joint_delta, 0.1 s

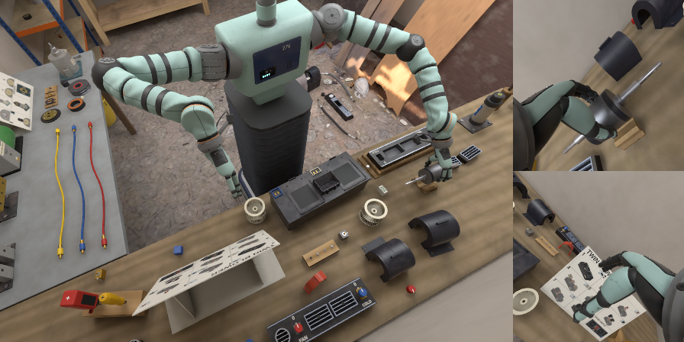R joints 111 104 -102 126 99 -67 67, 429 -341 371, 0 0 -100, 100 0 0, 81, tips 13 -10 103, 18 89 104, 3 90 105. L joints 63 60 -82 63 89 -32 28, 611 382 100, 0 -1 -100, -100 9 0, 55, tips 12 -6 105, 18 -73 105, 3 -74 105. Torso joints 331. Base. Camera 816 -398 992, -51 18 -84, 45 89 -8

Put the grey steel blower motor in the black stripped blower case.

R500503500501501500499500t500500500 L544546482637393438701485t502467493i499523497m500513498
